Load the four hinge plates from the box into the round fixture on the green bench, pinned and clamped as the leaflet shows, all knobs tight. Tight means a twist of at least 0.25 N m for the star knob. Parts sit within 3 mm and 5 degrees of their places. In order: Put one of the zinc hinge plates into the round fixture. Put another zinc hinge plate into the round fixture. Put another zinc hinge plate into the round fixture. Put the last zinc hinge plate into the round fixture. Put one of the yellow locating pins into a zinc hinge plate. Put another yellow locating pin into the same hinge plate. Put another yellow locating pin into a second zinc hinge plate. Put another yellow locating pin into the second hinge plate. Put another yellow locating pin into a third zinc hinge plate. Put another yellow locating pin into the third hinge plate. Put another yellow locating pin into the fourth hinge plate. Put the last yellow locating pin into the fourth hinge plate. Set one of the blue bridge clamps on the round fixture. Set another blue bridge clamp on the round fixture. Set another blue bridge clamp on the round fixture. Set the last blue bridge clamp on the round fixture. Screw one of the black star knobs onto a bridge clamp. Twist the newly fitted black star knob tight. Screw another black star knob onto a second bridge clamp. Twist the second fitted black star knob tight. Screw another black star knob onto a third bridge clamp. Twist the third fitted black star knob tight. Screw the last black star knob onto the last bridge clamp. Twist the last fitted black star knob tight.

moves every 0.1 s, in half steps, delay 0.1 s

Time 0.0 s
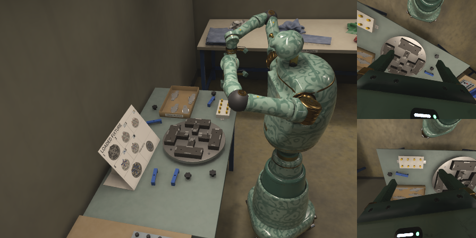C537 R558741680499600500501500400110e620674717 L545738596501600500501500400110e545689524

hold
R500504500 L500504500
R500516500e499508496 L500518500e502496499
R500534500e498520493 L500534500e502500499
R499546498e497536497 L498546499e501512498
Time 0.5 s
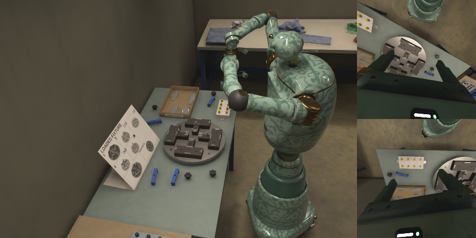C537 R558744680499600500501500400110e619675716 L545742596500600500501500400110e546689524

R498548499e496544501 L498548499e496522499
R500542500e498544501 L500542500e494526498
R502536501e499548504 L502536499e494526498
R502534499e498554508 L502534499e494526498
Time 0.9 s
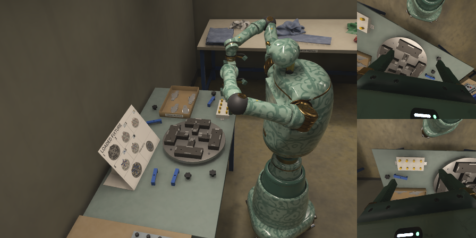C537 R557754680499600500501500400110e619684716 L544752596500600500501500400110e545693523

R501534498e496552505 L500534500501500498500e494528500
R498536499e498542499 L500534500e494528500
R500536500e501538496 L502536499500500500500e494528500
R501528498e504532493 L502528499e496522501
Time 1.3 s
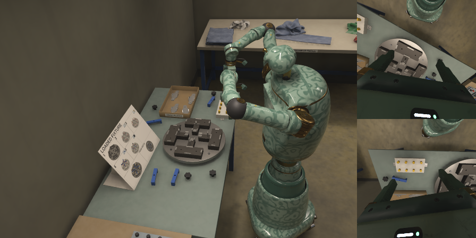C537 R557762680499600500501500400110e619694717 L545759596501600500501500400110e544699523

R501516498e502518494 L504514501e499510502
Re501506498 L502502501
hold
R502500501
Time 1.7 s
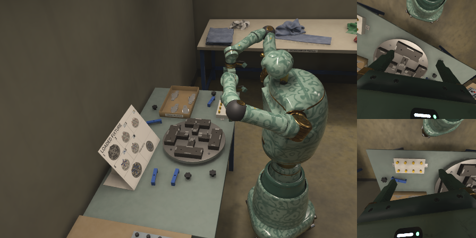C537 R557765680498600500501500400110e619699716 L545762596501600500501500400110e543702523

hold
hold
L501500488499498502500
L504502472499494502500
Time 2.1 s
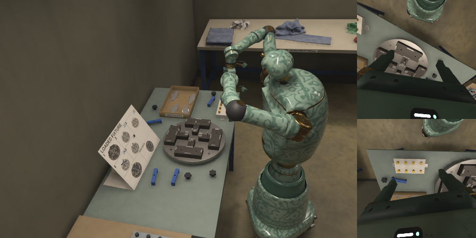C537 R557765680499600500501500400110e619699716 L545762596501600500502500400110e543702523

L503504445500488500500
L502506418501480498500
L503506401500474500500
L505506393500472500500
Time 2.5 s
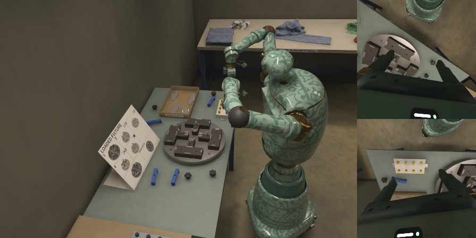C537 R557765680499600500501500400110e619699716 L545763582500600501513500401110e544703512

L505506391498470499500
L503508391498468499500
L503508391498468499500
L505508391498466499500
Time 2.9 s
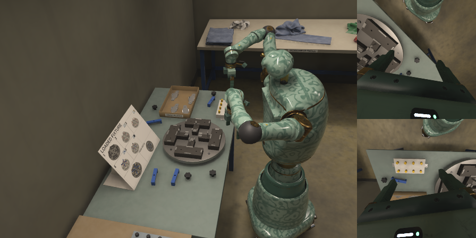C537 R557765680499600500501500400110e619699716 L546765559500600501535501406110e552705489

L505508391498466499500
L503508391498466499500
L503508391498466499500
L503508391498464499500
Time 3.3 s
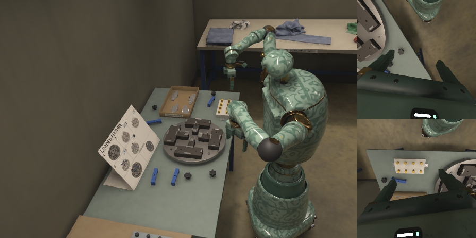C537 R557765680499600500501500400110e619699716 L546767536500600501557501418110e567711469

L503508391498466499500
L503508391498466499500
L503508391498466499500
L503508391498466501500
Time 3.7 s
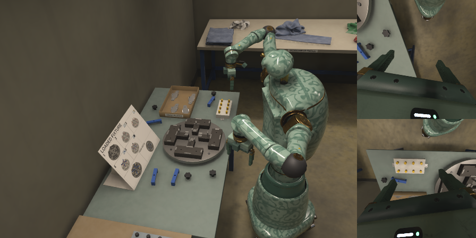C537 R557765680499600500501500400110e619699716 L547768512500600501576500435110e587720455

L503508391498468501500
L503508393498470499500
L502510395496472499500
L502510397496474499500
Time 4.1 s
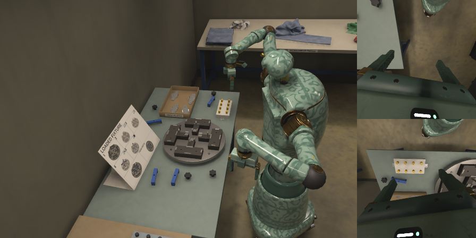C537 R557765680499600500501500400110e619699716 L548770489500600501589501455110e605731449

L502510418498480499500
L503508445498486499500
L502504471
L499502489
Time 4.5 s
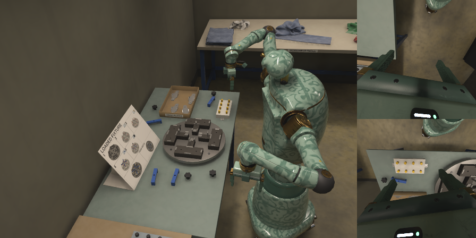C537 R557765680499600500501500400110e619699716 L548773474500600500594500467110e613737448

L499500496
hold
hold
B502497504
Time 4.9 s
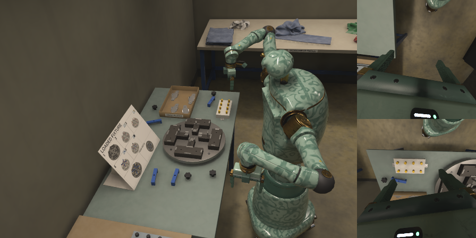C537 R557765680499600500501500400110e619699716 L548773473500600500594500467110e614737448

B508490513
B515481524
B521474534
B525468541
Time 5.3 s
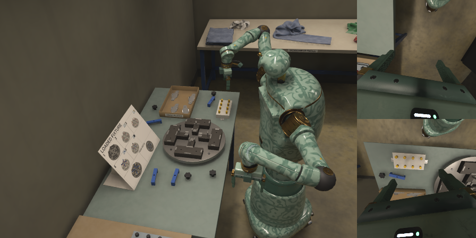C537 R548765682498600500506500400110e611699720 L550773475500600500596500472110e615737452

B528465545
B529464547
B528466545
B524470539
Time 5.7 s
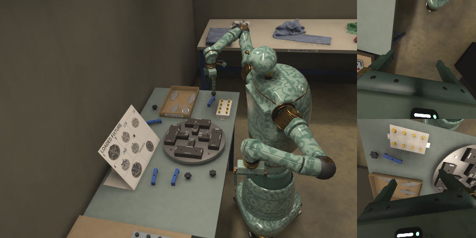C537 R523765684499600500520500402110e581699730 L553773479500600500599500485110e621737465

B519476530
B513484520
B506493509
hold
